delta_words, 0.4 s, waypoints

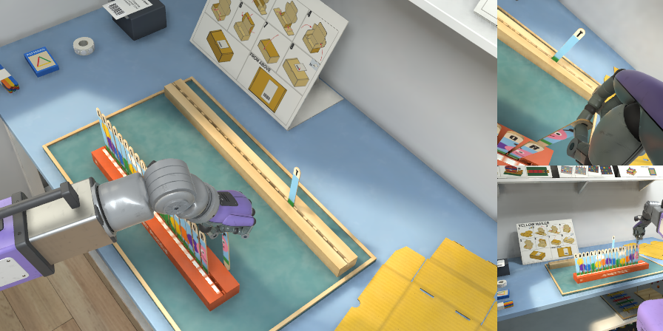R -5 923 614, -2 100 -6, 86 5 51, 0, tips 17 40 103, 20 51 102, 7 32 71, -8 28 65, -17 31 57. Base. Camera 1101, 3 77 64, 100 -4 0

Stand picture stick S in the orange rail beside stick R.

R left 27 down 7 near 15 tipaway 0t503516489i503488490m500500500r500500500l500500501 B500500500
